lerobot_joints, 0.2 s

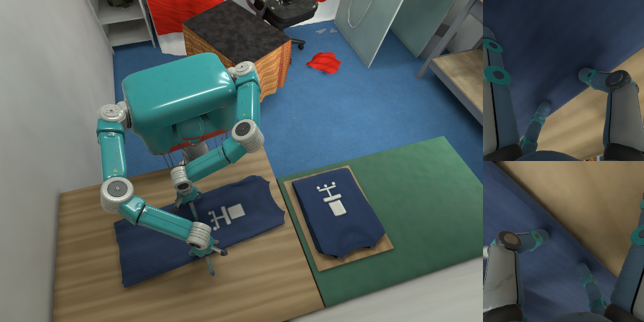R joints 91 32 -96 66 -79 71 -38, 561 -137 24, 0 -2 -100, -4 -100 2, 51, tips 0 -32 123, 96 0 109, 0 32 123, -96 0 108. L joints 104 2 -95 80 -81 67 3, 339 -119 24, 0 0 -100, -5 -100 0, 52, tips 0 33 123, 90 0 114, 0 -33 123, -96 0 109. Torso joints 373. Base. Camera 837 -105 1132, -46 21 -86, 41 91 0
{"right_j1.pos": 91.2, "right_j2.pos": 31.6, "right_j3.pos": -95.7, "right_j4.pos": 65.8, "right_j5.pos": -78.7, "right_j6.pos": 71.2, "right_j7.pos": -37.8, "right_grip.pos": 41, "right_thumb_x.pos": 0.0, "right_thumb_y.pos": -32.3, "right_thumb_z.pos": 122.8, "right_index_x.pos": 95.7, "right_index_y.pos": 0.0, "right_index_z.pos": 108.6, "right_middle_x.pos": 0.0, "right_middle_y.pos": 32.3, "right_middle_z.pos": 123.4, "right_ring_x.pos": -96.0, "right_ring_y.pos": 0.0, "right_ring_z.pos": 108.4, "left_j1.pos": 103.6, "left_j2.pos": 1.5, "left_j3.pos": -95.2, "left_j4.pos": 80.4, "left_j5.pos": -80.6, "left_j6.pos": 67.1, "left_j7.pos": 3.3, "left_grip.pos": 42, "left_thumb_x.pos": 0.0, "left_thumb_y.pos": 32.8, "left_thumb_z.pos": 123.2, "left_index_x.pos": 90.1, "left_index_y.pos": 0.0, "left_index_z.pos": 113.7, "left_middle_x.pos": 0.0, "left_middle_y.pos": -33.0, "left_middle_z.pos": 123.3, "left_ring_x.pos": -95.9, "left_ring_y.pos": 0.0, "left_ring_z.pos": 108.6, "t1.pos": 372.5, "forward.pos": 0.0, "left.pos": 0.0, "turn_left.pos": 0.0}

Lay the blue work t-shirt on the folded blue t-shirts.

{"right_j1.pos": 90.4, "right_j2.pos": 31.0, "right_j3.pos": -95.9, "right_j4.pos": 64.9, "right_j5.pos": -79.1, "right_j6.pos": 70.6, "right_j7.pos": -38.1, "right_grip.pos": 41, "right_thumb_x.pos": 0.0, "right_thumb_y.pos": -33.1, "right_thumb_z.pos": 122.4, "right_index_x.pos": 96.0, "right_index_y.pos": 0.0, "right_index_z.pos": 108.4, "right_middle_x.pos": 0.0, "right_middle_y.pos": 32.9, "right_middle_z.pos": 122.6, "right_ring_x.pos": -96.1, "right_ring_y.pos": 0.0, "right_ring_z.pos": 108.4, "left_j1.pos": 103.0, "left_j2.pos": 1.0, "left_j3.pos": -95.9, "left_j4.pos": 80.0, "left_j5.pos": -81.1, "left_j6.pos": 66.4, "left_j7.pos": 3.4, "left_grip.pos": 42, "left_thumb_x.pos": 0.0, "left_thumb_y.pos": 32.7, "left_thumb_z.pos": 123.3, "left_index_x.pos": 93.8, "left_index_y.pos": 0.0, "left_index_z.pos": 110.4, "left_middle_x.pos": 0.0, "left_middle_y.pos": -32.9, "left_middle_z.pos": 123.4, "left_ring_x.pos": -96.0, "left_ring_y.pos": 0.0, "left_ring_z.pos": 108.5, "t1.pos": 372.5, "forward.pos": 0.0, "left.pos": 0.0, "turn_left.pos": 0.0}
